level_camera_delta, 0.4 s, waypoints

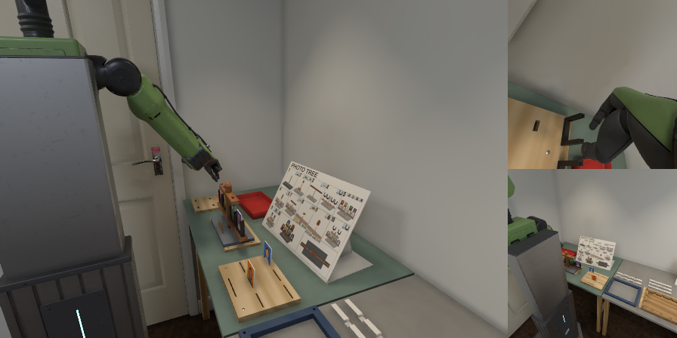R -205 425 1324, 38 92 -3, 12 -2 99, 13, tips 15 27 124, 15 66 125, 6 44 75, -10 40 66. Base. Camera 558, -1 28 96, 100 3 0

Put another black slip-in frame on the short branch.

R510521562501450473499t500500500i499500500m500500500r500500500 B500500500
